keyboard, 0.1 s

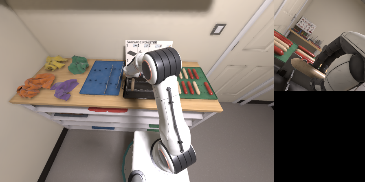R 217 585 540, 62 78 -3, 78 -62 -4, 21, tips 21 46 177, 33 87 178, 9 87 178, -14 61 80, -31 59 72. Base. Head 3 53. Camera 1535, 0 80 60, 100 0 0

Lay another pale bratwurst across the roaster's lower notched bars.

> x15
